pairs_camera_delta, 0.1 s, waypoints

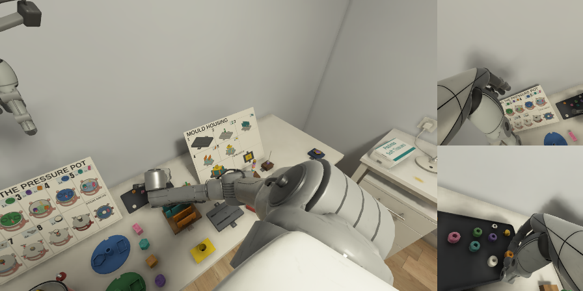R -274 202 964, -1 71 70, -10 -70 71, 2, tips 18 37 122, 19 64 123, 7 47 76, -11 44 67. L -372 -59 366, 0 75 66, 78 41 -47, 104, tips 9 10 133, 25 -112 135, 6 -113 135, -11 -113 131. Base. Camera 803, 0 -75 -66

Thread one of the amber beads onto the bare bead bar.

R: position x=+30 y=-38 z=-47 rotation rx=+0.2 ry=+0.2 rz=-0.1 grip=-2 thumb thumb_x=+1 thumb_y=+8 thumb_z=-2 index index_x=+1 index_y=-8 index_z=-3 middle middle_x=+0 middle_y=+0 middle_z=-5 ring ring_x=+0 ring_y=+1 ring_z=-5 | L: position x=+0 y=+0 z=+0 rotation rx=+0.1 ry=+0.0 rz=+0.0 | base forward=+0 left=+0 turn_left=+0.0
